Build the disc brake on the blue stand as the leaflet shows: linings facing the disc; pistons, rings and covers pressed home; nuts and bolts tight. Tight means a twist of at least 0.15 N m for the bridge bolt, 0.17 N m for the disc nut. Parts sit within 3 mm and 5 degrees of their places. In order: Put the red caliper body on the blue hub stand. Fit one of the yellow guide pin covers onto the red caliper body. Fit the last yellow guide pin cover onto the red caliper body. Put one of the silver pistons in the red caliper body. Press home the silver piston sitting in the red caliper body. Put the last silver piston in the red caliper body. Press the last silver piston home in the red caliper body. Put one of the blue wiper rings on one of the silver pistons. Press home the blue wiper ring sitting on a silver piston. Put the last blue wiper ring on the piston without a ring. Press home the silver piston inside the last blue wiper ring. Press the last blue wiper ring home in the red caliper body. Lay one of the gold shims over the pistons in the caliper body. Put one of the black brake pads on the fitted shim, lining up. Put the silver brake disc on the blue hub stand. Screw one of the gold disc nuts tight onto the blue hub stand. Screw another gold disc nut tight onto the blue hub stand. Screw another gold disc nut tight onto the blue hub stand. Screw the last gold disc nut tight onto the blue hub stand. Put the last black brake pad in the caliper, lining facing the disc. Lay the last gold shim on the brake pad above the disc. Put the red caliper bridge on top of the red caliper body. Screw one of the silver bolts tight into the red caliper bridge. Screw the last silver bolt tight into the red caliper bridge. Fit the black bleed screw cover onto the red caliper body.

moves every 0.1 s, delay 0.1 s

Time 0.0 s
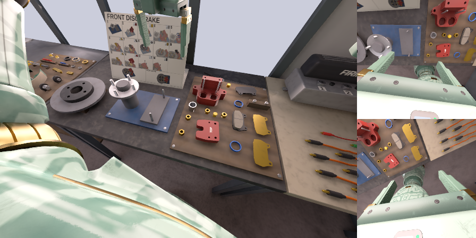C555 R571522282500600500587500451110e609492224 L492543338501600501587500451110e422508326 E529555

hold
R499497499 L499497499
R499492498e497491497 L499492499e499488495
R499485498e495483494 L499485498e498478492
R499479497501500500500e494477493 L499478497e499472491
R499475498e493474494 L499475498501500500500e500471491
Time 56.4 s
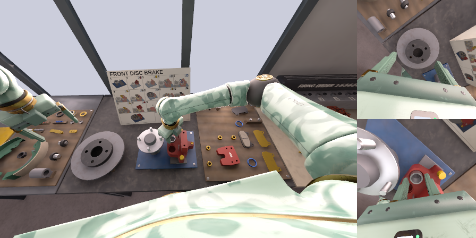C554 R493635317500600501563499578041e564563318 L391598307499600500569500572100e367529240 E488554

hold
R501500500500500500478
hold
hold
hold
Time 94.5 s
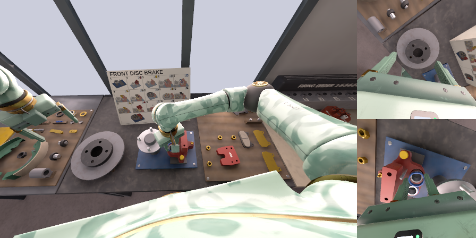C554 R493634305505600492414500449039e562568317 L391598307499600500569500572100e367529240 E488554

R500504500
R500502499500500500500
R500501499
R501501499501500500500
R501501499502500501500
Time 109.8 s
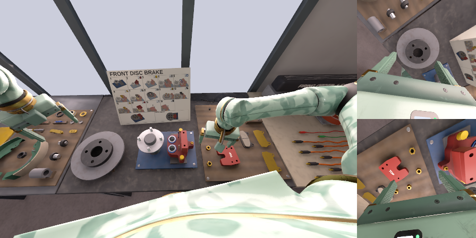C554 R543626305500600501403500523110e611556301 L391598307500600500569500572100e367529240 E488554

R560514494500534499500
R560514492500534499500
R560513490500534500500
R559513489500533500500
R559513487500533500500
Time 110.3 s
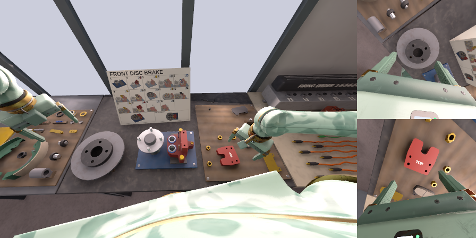C554 R575633301500600500435500576110e632548273 L391598307500600500569500572100e367529240 E488554

R559514486499533500500
R559514486500533499500
R556514486500532499500
R545516488500525500500
R531516492500517500500
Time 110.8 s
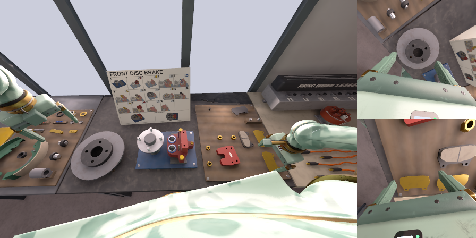C554 R604640295500600500484500599110e638536252 L391598307500600500569500572100e367529240 E488554

R516511497500509500500
R505504499
hold
hold
hold
hold
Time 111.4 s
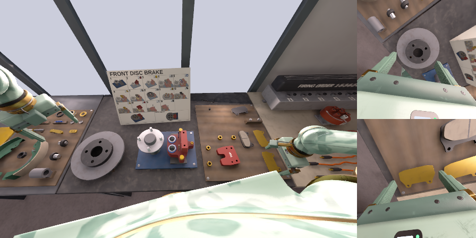C554 R612645292500600500500500600110e638535251 L391598307499600500569500572100e367529240 E488554

R499500501
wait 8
R500500499
hold
hold
hold
R502504499
R503509499
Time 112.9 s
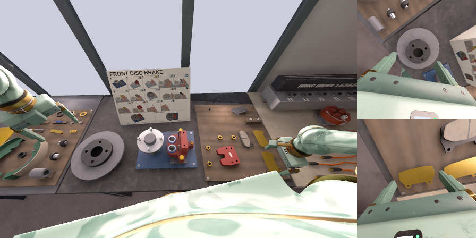C554 R612645292500600500500500600110e638536251 L391598307499600500569500572100e367529240 E488554

R503512499
R502512499
R501509500
R501504500
hold
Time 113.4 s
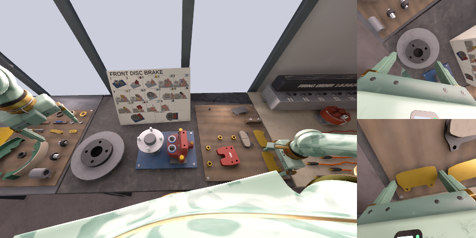C554 R613650292500600500500500600110e638538254 L391598307499600500569500572100e367529240 E488554

hold
R500500500500500500489
hold
hold
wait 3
R487489502
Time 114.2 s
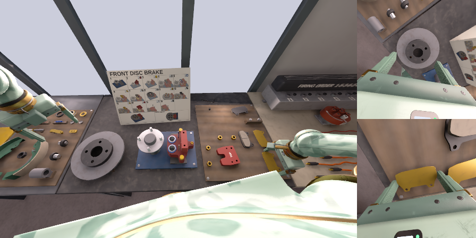C554 R613651292500600500500500600103e638538254 L391598307499600500569500572100e367529240 E488554

R472479504e501500496
R456477506500499499500e499506505
R444480508
R438482509
R437483509
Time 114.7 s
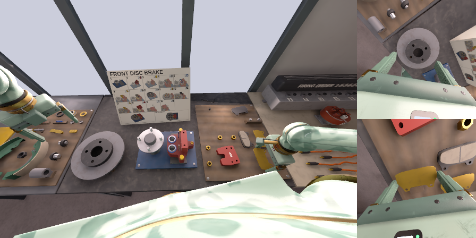C554 R596642295501600501499499600103e637540257 L391598308499600500569500572100e367529241 E488554

R438483508
R438483509
R438483509e471521554
R438484509499499500500
R438483509
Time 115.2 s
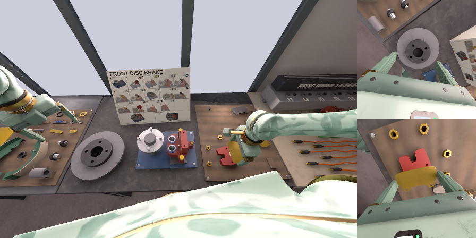C554 R562633300500600501499499600103e628552281 L391598308499600500569500572100e367529240 E488554

R438483509
R438483510
R438483509
R437483509
R437483509
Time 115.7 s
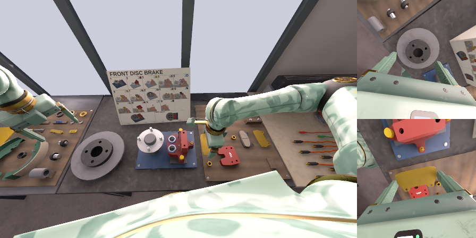C554 R529624305501600500499500600103e601557309 L391598307499600500569500572100e367529240 E488554

R437483509501499501500
R440485509
R454498507
R471511504
R487512502
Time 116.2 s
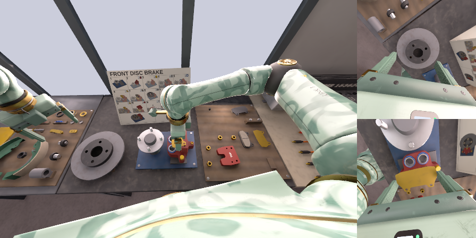C554 R500617310501600500498500600103e570554320 L391598308499600500569500572100e367529240 E488554

R497505501500500501500
hold
hold
hold
hold
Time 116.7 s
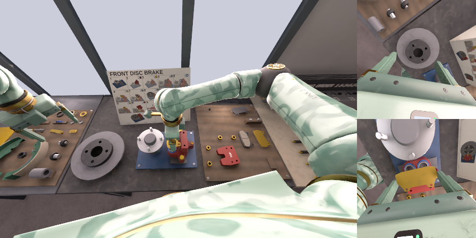C554 R495621311500600500498500600103e567556320 L391598307500600500569500572100e367529240 E488554

hold
R500504500
R500508500
R500509500
R500509500501500500500
R500511500
R500513500
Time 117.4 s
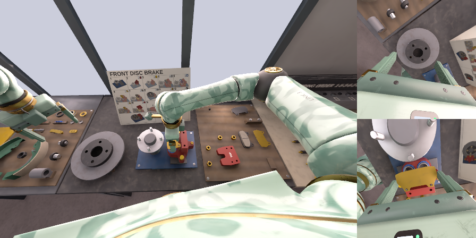C554 R495624311500600501498499600103e566559320 L391598307500600500569500572100e367529240 E488554

R500515500
R501515499
R501515500
R500515500
R500513499
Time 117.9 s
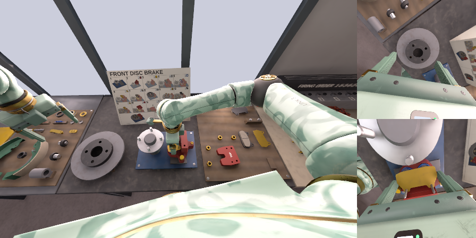C554 R495632311500600501498499600103e566564318 L391598307500600500569500572100e367529240 E488554

R500510499
R500505500
hold
hold
R501500500500500500510
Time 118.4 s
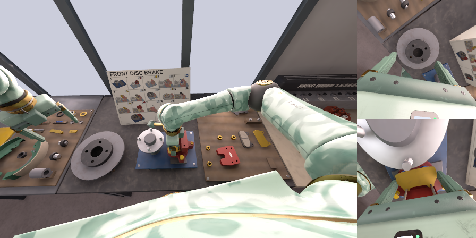C554 R495637311500600501498499600103e566567317 L391598308499600500569500572100e367529240 E488554

hold
hold
R500500499
R500492499
R500476500
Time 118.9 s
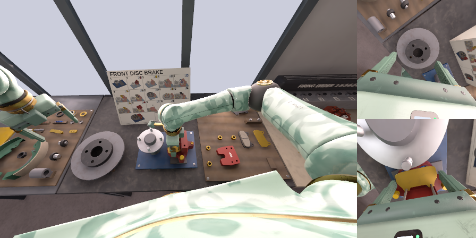C554 R495637311500600501498499600110e566567317 L391598307499600500569500572100e367529240 E488554

R506465501
R516463502
R531473504
R547489506
R558502506499499500500e558501484
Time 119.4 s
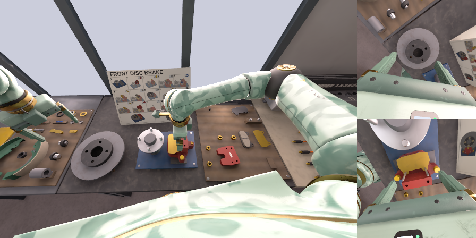C554 R504622312500600501498499600110e574556319 L391598308500600500569500572100e367529240 E488554

R561508507e560505477
R561511507
R560511507
R560511507
R560511508500499499500
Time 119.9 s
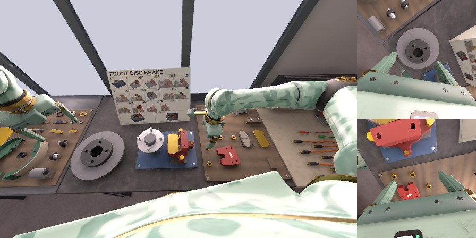C554 R536626316499600500497500600110e604557306 L391598307500600500569500572100e367529240 E488554

R560511508
R560510508
R560510508500500500500
R560511507
R559511507
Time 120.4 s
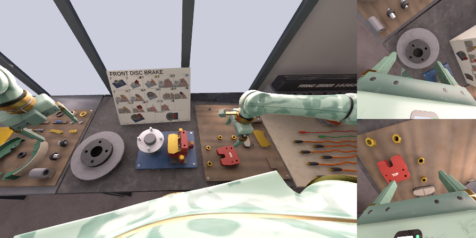C554 R565632320500600500496500600110e625552286 L391598307500600500569500572100e367529240 E488554

R558511508
R547516507500499500500
R529524504
R513523501
R504512500
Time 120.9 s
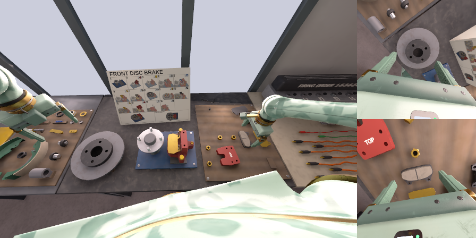C554 R592642323499600499495501600110e631549274 L391598307500600500569500572100e367529240 E488554

hold
hold
hold
hold
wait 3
R501508500
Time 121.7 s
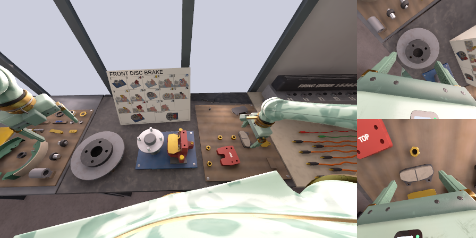C554 R592643323500600500495500600110e631550275 L391598307499600500569500572100e367529240 E488554

R502516501500501500500
R502519500
R501516500
R501511499
R500505500
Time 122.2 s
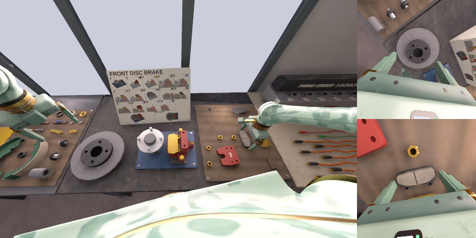C554 R593650323500600499496501600110e630553277 L391598307499600500569500572100e367529240 E488554

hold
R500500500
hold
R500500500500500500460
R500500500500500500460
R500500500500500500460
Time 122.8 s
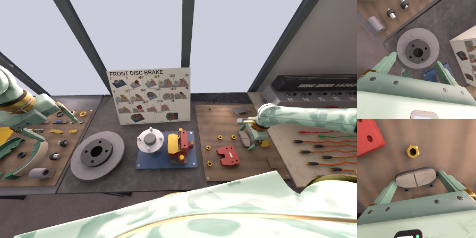C554 R593652324500600500496500600103e629553277 L391598307499600500569500572100e367529240 E488554

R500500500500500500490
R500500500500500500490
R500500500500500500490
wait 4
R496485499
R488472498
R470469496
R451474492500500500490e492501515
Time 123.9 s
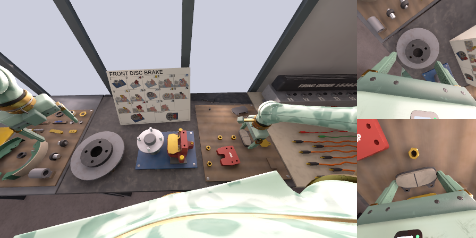C554 R592648323500600500496500600103e630551276 L391598307499600500569500572100e367529240 E488554

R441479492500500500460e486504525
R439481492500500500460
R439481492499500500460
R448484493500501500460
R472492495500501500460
